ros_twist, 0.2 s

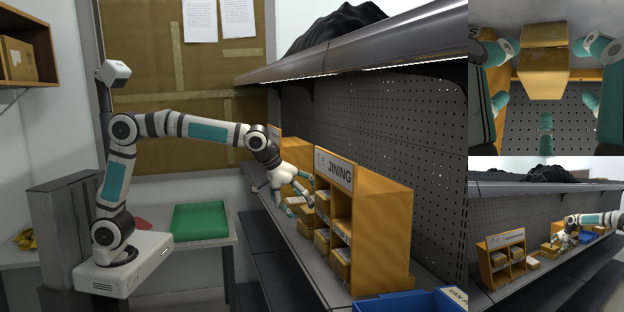R 672 150 116, 47 22 -86, 37 83 42, 100, tips 0 -58 146, 55 -18 146, 34 47 146, -35 47 147, -55 -18 146. Base. Camera 786 -820 479, -31 93 -21, 95 31 -6

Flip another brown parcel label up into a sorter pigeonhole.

twist: {linear: {x: 0.019, y: 0.003, z: -0.028}, angular: {x: 0.00, y: 0.00, z: 0.00}}
gripper: {position: 0.098}
thumb: {thumb_x: 0.000, thumb_y: 0.008, thumb_z: 0.000}
index: {index_x: -0.009, index_y: 0.000, index_z: 0.000}
middle: {middle_x: -0.005, middle_y: -0.009, middle_z: 0.000}
ring: {ring_x: 0.000, ring_y: 0.000, ring_z: 0.000}
little: {little_x: 0.009, little_y: 0.006, little_z: 0.000}
cmd_vel: {linear: {x: 0.000, y: 0.000}, angular: {z: 0.00}}
